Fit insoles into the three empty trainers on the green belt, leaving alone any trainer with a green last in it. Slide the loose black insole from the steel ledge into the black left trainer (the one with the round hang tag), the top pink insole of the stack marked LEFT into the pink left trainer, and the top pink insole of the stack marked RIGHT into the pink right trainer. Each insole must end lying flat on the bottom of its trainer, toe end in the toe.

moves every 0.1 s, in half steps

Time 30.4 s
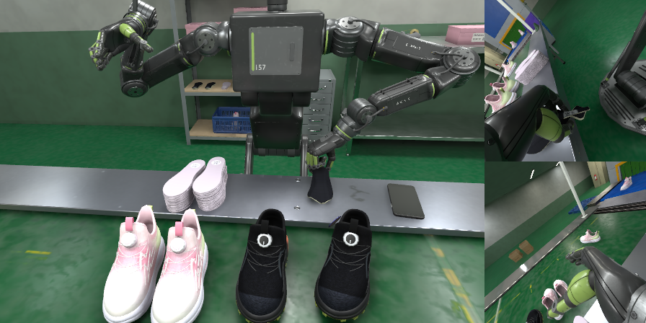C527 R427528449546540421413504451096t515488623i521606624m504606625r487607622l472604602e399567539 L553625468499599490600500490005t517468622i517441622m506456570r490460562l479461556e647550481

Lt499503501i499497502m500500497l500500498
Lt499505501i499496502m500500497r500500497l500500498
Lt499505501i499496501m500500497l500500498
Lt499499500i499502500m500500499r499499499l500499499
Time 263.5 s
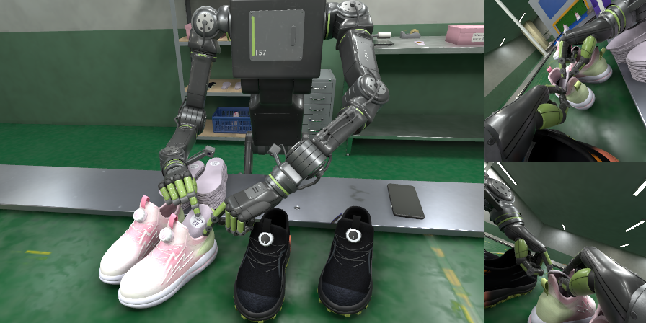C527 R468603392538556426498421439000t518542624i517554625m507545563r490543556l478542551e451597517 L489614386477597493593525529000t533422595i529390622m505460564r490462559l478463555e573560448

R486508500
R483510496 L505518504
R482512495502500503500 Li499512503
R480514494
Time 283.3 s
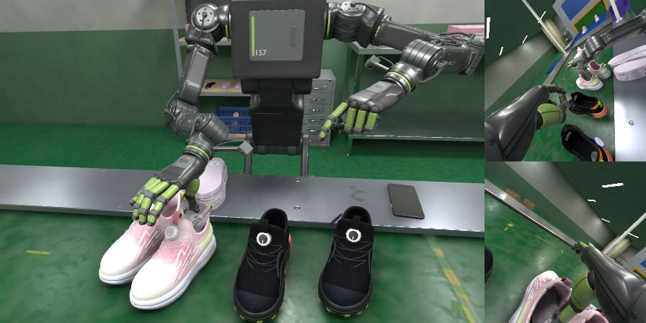C527 R460599378480588458461453421096t515463606i521630607m504630608r488631605l469624584e448583488 L550570405473595485585531543000t533422595i529390621m505460564r490462559l478462554e640540471

R498508501
R498506501
R498506501
R498508501t500500501e496498498
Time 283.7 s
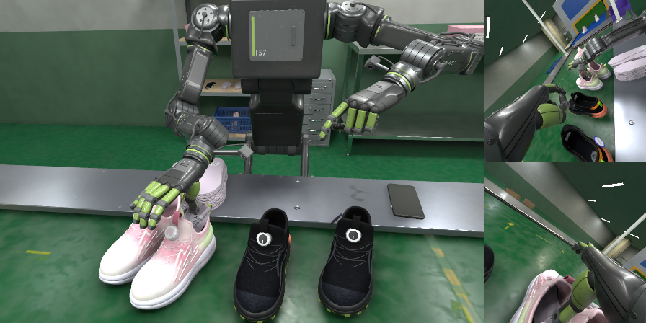C527 R460601378479588458461453421096t515463606i521630607m504630608r488631605l469624584e448583488 L550570405473595485585531543000t533422595i529390621m505460564r490462559l478462554e640540471

R500508500
hold
hold
hold
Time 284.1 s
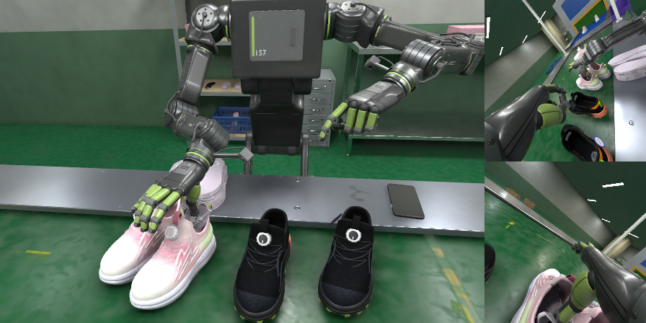C527 R460602378479588458461453421096t515464607i521630607m504630608r488631605l469624584e448583488 L550570405473595485585531543000t533422595i529390621m505460564r490462559l478462554e640540471

R497490502
R497482502
R497478502
R497478502
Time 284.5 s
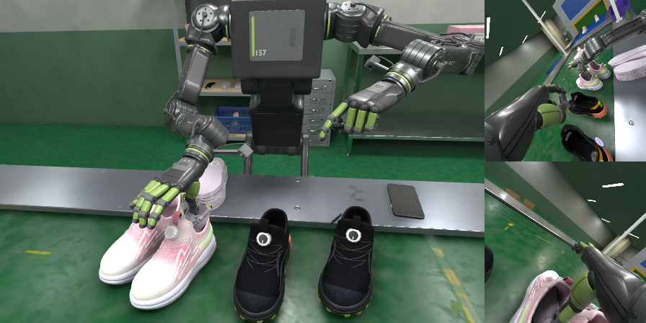C527 R460600378479588458461453421096t515464607i521630607m504630608r488631605l469624584e447583487 L550570405473595485585531543000t533422595i529390621m505460564r490462559l478462554e640540471

R497478502
R497478502
R496470500
R493460500
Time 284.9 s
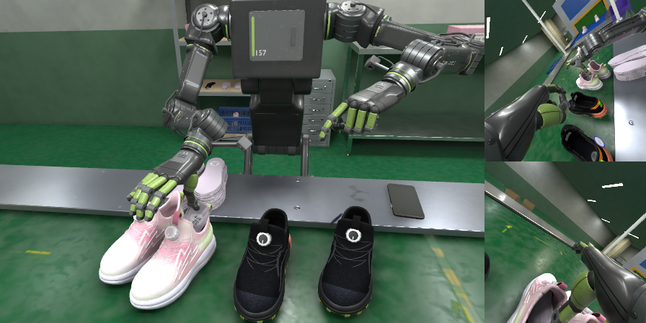C527 R460595378479588458461453421096t515464607i521630607m504630608r488631605l469624584e447582486 L550570405473595485585531543000t533422595i529390621m505460564r490462559l478462554e640540471

R493456500
R494462502
R497476502
hold
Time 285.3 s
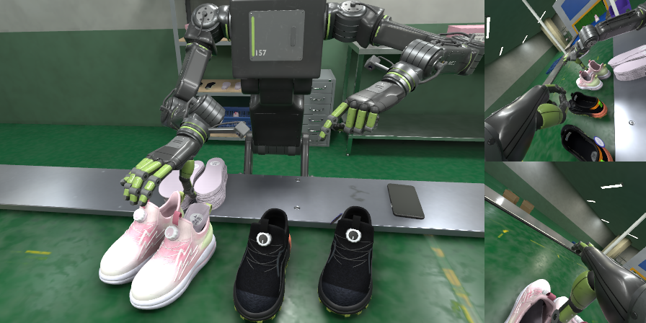C527 R459587378479588458461453421096t515464607i521630607m504630608r488631605l469624584e446580484 L550570405473595485585531543000t533422595i529390621m505460564r490462559l478462554e640540471

hold
R483504503498500501500
R470512505497500502500
R464516506495500503500e474502519
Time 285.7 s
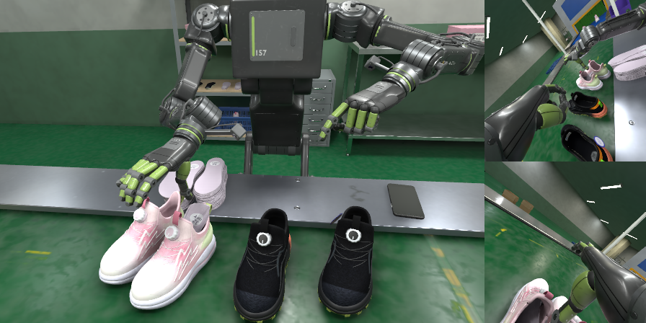C527 R456589378479588457461452421096t515464607i521630607m504630608r488631605l469624584e444580486 L550570405473595485585531543000t533422595i529390621m505460564r490462559l478462554e640540471

R467518507
R477524505
R492530503
R498532501498500501500
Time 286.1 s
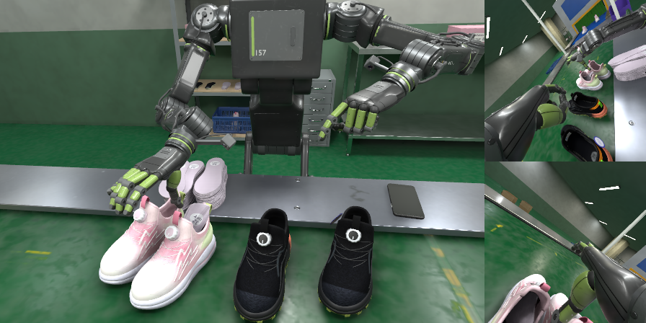C527 R451594378478587456462451422096t515464607i521630607m504630608r488631605l469624584e441581489 L550570405473595485585531543000t533422595i529390621m505460564r490462559l478462554e640540471

R500530500
R502518499
R506504498
R508498497
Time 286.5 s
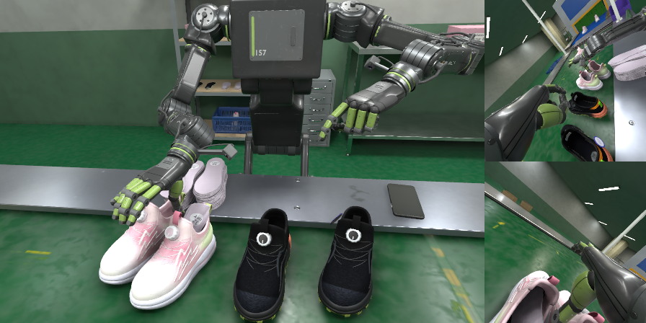C527 R452599378477587455462450422096t515464607i521630607m504630608r488631605l469624584e443582490 L550570405473595485585531543000t533422595i529390621m505460564r490462559l478462554e640540471

R508498495
R508498495
R507498496
hold
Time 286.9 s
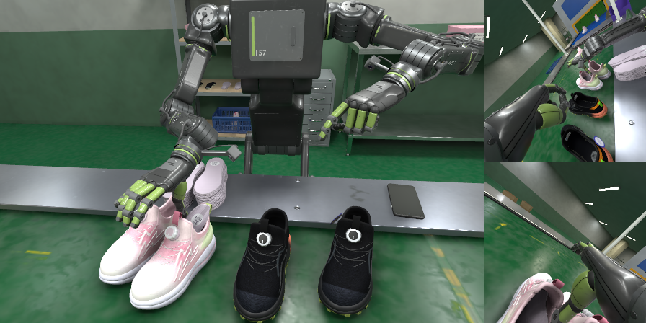C527 R454599376477587455462450422096t515464607i521630607m504630608r488631605l469624584e444582488 L550570405473595485585531543000t533422595i529390621m505460564r490462559l478462554e640540471

hold
hold
R493482507
R488466510
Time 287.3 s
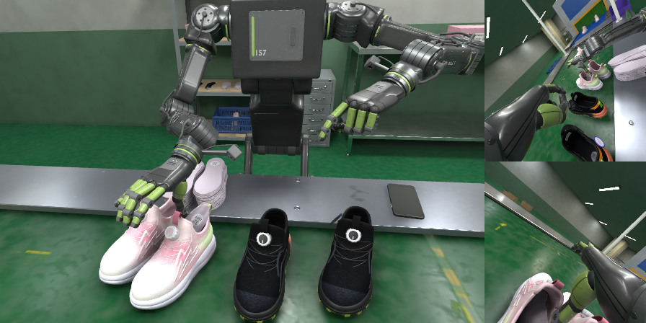C527 R454599376478587455462450422096t515464607i521630607m504630608r488631605l469624584e444582488 L550570405473595485585531543000t533422595i529390621m505460564r490462559l478462554e640540471

R483460511
R483464511
R490476506
hold
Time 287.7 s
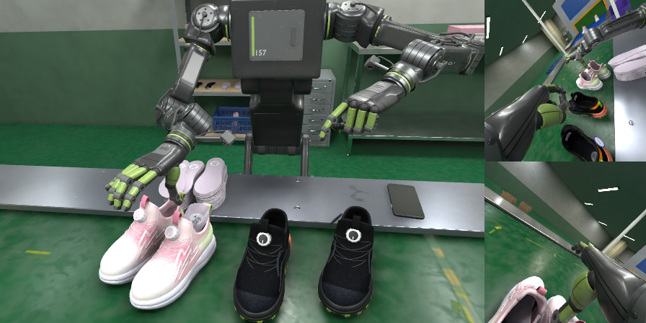C527 R451591378478586455462450422096t515464607i521630607m504630608r488631605l469624584e441581488 L550570405473595485585531543000t533422595i529390621m505460564r490462559l478462554e640540471

R499496503
hold
R499498503497500499500
R504496500489500505500
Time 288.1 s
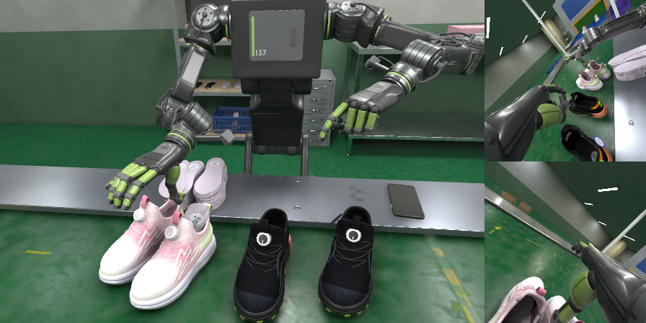C527 R451591378478586455462450422096t515464607i521630607m504630608r488631605l469624584e441581489 L550570405473595485585531543000t533422595i529390621m505460564r490462559l478462554e640540471

R512492497479500511500
R517490497472498513500e509512511
R516490495471498514500e509512511
R516490495471500514500e514512508
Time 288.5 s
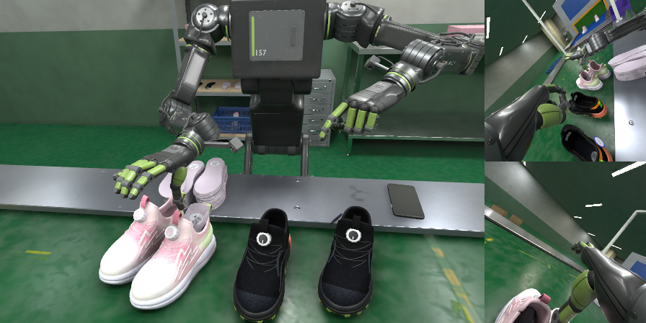C527 R453588376470574440468433434096t515464607i521630607m504630608r488631605l469624584e443584491 L550570405473595485585531543000t533422595i529390621m505460564r490462559l478462554e640540471

R517492497474500512500
R509494499484500508500
R503498501
hold
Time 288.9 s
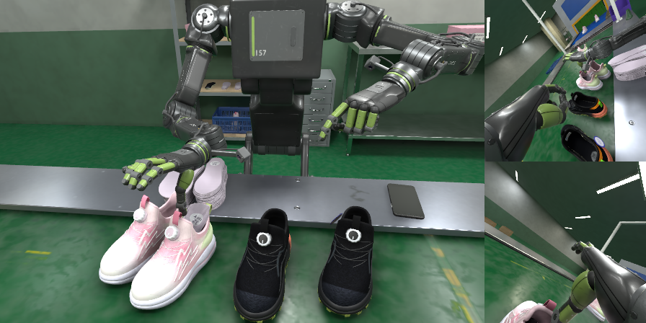C527 R456587375466564431472423443096t515464607i521630607m504630608r488631605l469624584e445585492 L550570405473595485585531543000t533422595i529390621m505460564r490462559l478462554e640540471

hold
R499504503487500506500
R499510503479500511500
R502510503484498508500
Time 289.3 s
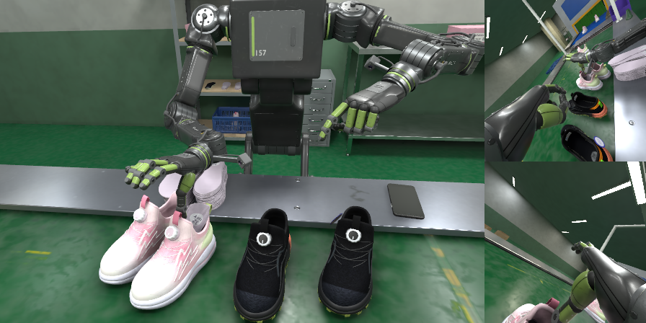C527 R456588375464557426475418449096t515464607i521630607m504630608r488631605l469624584e446586493 L550570405473595485585531543000t533422595i529390621m505460564r490462559l478462554e640540471

hold
hold
hold
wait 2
R497500502
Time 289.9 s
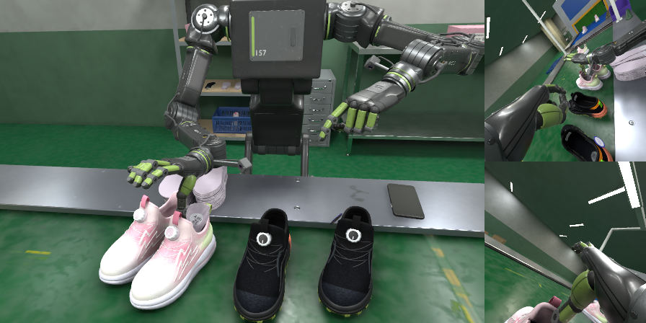C527 R456589375463554424476416451096t515464607i521630607m504630608r488631605l469624584e446586494 L550570405473595485585531543000t533422595i529390621m505460564r490462559l478462554e640540471

R496504500
R496506498
R496504498
R497504499
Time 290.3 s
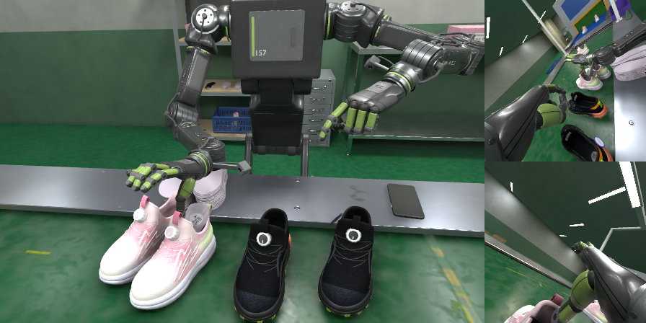C527 R455590374463554424476416451096t515464607i521630607m504630608r488631605l469624584e446586493 L550570405473595485585531543000t533422595i529390621m505460564r490462559l478462554e640540471

R496506500
R497506499
R497504499
R497504499
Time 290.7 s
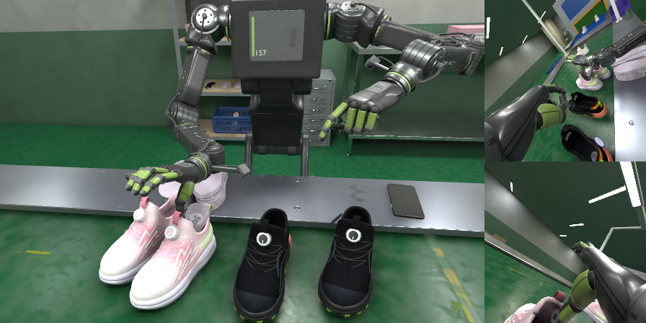C527 R455592373463554424476416451096t515464607i521630607m504630608r488631605l469624584e447586493 L550570405473595485585531543000t533422595i529390621m505460564r490462559l478462554e640540471

R497506499
R497506502
R497506502t499500499
R497506502
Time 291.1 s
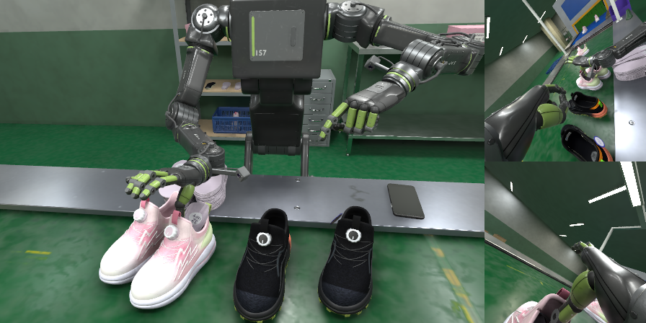C527 R455594373463554424476416451096t516464606i521630607m504630608r488631605l469624584e447586493 L550570405473595485585531543000t533422595i529390621m505460564r490462559l478462554e640540471

R497506499
R497506499
R498506501
R497508502t498500500
